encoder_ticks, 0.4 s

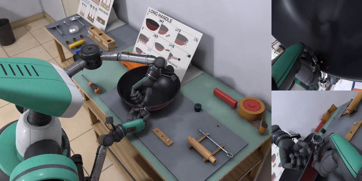R joints 20 5 -51 122 -46 -44 134, 500 126 85, 53 85 -3, 85 -53 -3, 0, tips 18 36 106, 19 55 109, 6 44 68, -10 42 60, -22 40 55. L joints 109 39 -92 74 132 -114 130, 495 130 91, -51 -77 -37, 47 -61 64, 0, tips 17 -36 106, 18 -57 108, 6 -43 74, -10 -40 66, -21 -39 60. Torso joints 108. Base. Camera 298 -659 952, 17 71 -68, 95 -30 -8
2272,2109,1465,3431,1521,1550,3570,0,18,36,106,19,55,109,6,44,68,-10,42,60,-22,40,55,3292,2492,1002,2888,3547,750,3531,0,17,-36,106,18,-57,108,6,-43,74,-10,-40,66,-21,-39,60,108,0,0,2048

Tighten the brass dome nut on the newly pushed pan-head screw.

2273,2108,1465,3431,1522,1549,3569,0,18,39,105,19,51,107,6,44,68,-10,42,60,-21,40,54,3291,2492,1002,2888,3547,750,3532,0,18,-45,102,20,-48,103,6,-43,69,-10,-40,61,-20,-39,55,108,0,0,2048
